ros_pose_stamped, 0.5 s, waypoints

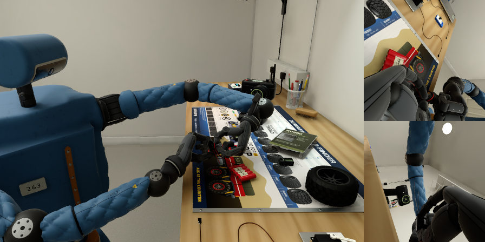R 452 401 964, 33 91 -26, -51 40 76, 10, tips 12 28 123, 25 65 125, 6 45 63, -14 42 57. L 469 398 975, -60 -79 -13, -65 39 65, 0, tips 17 -36 108, 25 -54 109, 6 -45 64, -14 -42 56. Camera 907 -133 1333, -69 63 -37, 68 73 -3
right_pose: {position: {x: 0.4525, y: 0.4009, z: 0.9637}, orientation: {x: -0.124, y: 0.783, z: 0.533, w: 0.297}}
right_gripper: {position: 0.0101}
right_thumb: {thumb_x: 0.0121, thumb_y: 0.0284, thumb_z: 0.1229}
right_index: {index_x: 0.0252, index_y: 0.0652, index_z: 0.1246}
right_middle: {middle_x: 0.0056, middle_y: 0.0448, middle_z: 0.0631}
right_ring: {ring_x: -0.0135, ring_y: 0.0425, ring_z: 0.0568}
left_pose: {position: {x: 0.4689, y: 0.3978, z: 0.9747}, orientation: {x: 0.549, y: -0.512, z: 0.067, w: 0.657}}
left_gripper: {position: 0.0000}
left_thumb: {thumb_x: 0.0170, thumb_y: -0.0358, thumb_z: 0.1079}
left_index: {index_x: 0.0245, index_y: -0.0536, index_z: 0.1091}
left_middle: {middle_x: 0.0056, middle_y: -0.0448, middle_z: 0.0637}
left_ring: {ring_x: -0.0135, ring_y: -0.0425, ring_z: 0.0561}

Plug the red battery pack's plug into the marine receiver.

right_pose: {position: {x: 0.4524, y: 0.4008, z: 0.9638}, orientation: {x: -0.124, y: 0.783, z: 0.532, w: 0.297}}
right_gripper: {position: 0.0000}
right_thumb: {thumb_x: 0.0188, thumb_y: 0.0528, thumb_z: 0.1147}
right_index: {index_x: 0.0233, index_y: 0.0404, index_z: 0.1146}
right_middle: {middle_x: 0.0056, middle_y: 0.0448, middle_z: 0.0630}
right_ring: {ring_x: -0.0133, ring_y: 0.0417, ring_z: 0.0575}
left_pose: {position: {x: 0.4680, y: 0.3984, z: 0.9720}, orientation: {x: 0.549, y: -0.514, z: 0.067, w: 0.656}}
left_thumb: {thumb_x: 0.0183, thumb_y: -0.0436, thumb_z: 0.1043}
left_index: {index_x: 0.0235, index_y: -0.0463, index_z: 0.1046}
left_ring: {ring_x: -0.0134, ring_y: -0.0425, ring_z: 0.0560}
